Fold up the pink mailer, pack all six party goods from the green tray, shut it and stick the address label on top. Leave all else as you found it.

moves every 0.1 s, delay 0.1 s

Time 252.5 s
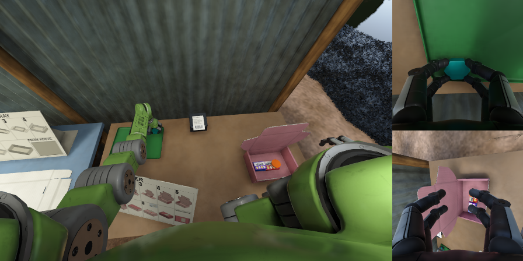C559 R633632304511587548511547413043t518470646i518530647m482530647r482471647e564619256 L427708378499599512400499497027t519520646i518477646m482477646r482521646e437620299

L499463499
L500464498
L500476498
hold
hold
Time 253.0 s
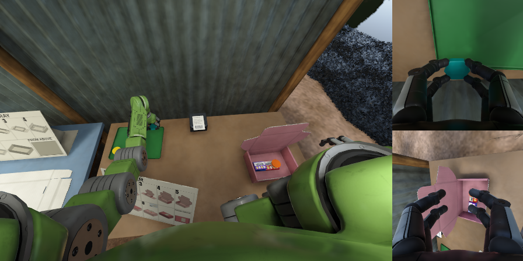C559 R633632304511587548511547413043t518470646i518530647m482530647r482471647e564619256 L427693378498599513400499497027t519520646i518477646m482477646r482521646e438624294

hold
L501482493
L502465487
L504456484500500500500
L504456483
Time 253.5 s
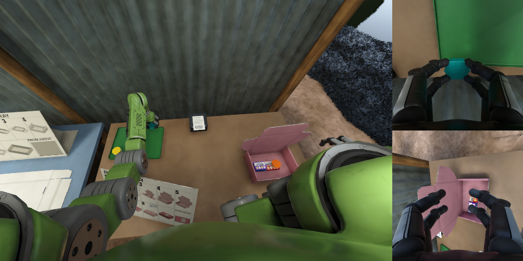C559 R633632303511587548511547413043t518470646i518530647m482530647r482471647e564619255 L427685375498599513400498497027t519520646i518477646m482477646r482521646e439625291

L504457484
L503458485
L503458485
L503460486
L502474490
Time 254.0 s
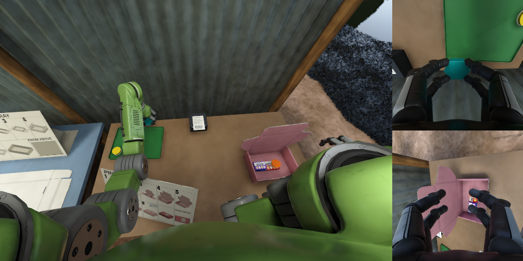C559 R633632304511587548511547413043t518470646i518530647m482530647r482471647e564619256 L429663367498599513400498497027t520520646i518477646m482477646r482521646e440625287

L501489495t498477489i501535483r501465481
Li501535483m501537481r501465481
hold
B500499500
Li501535483m501537482r501465482 B500495500
